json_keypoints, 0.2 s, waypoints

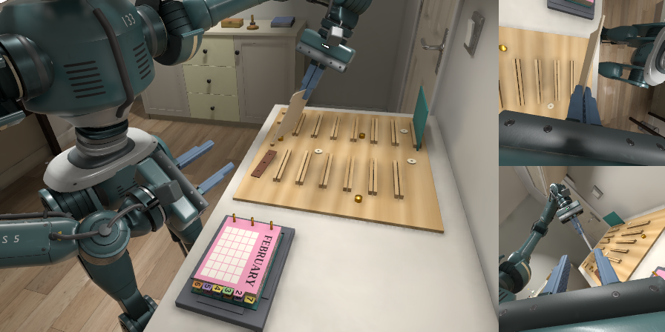R 415 -23 219, 4 100 7, 81 1 -58, 40. L 403 275 226, -28 -34 -90, -93 -15 34, 1. Base. Camera 768 -346 521, -54 62 -56, 78 63 -6
{"right": {"points": [410.5, -143.0, 210.0, 391.3, -23.7, 236.2, 439.6, -23.1, 201.3]}, "left": {"points": [436.5, 315.8, 334.4, 393.3, 273.7, 230.2, 413.0, 277.0, 222.8]}, "base": [0.0, 0.0, 0.000]}

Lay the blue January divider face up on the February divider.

{"right": {"points": [403.9, -116.3, 215.7, 379.5, 2.2, 240.9, 431.7, 4.1, 212.2]}, "left": {"points": [449.1, 265.1, 347.9, 397.2, 215.7, 251.1, 415.6, 217.3, 242.6]}, "base": [0.0, 0.1, 0.000]}
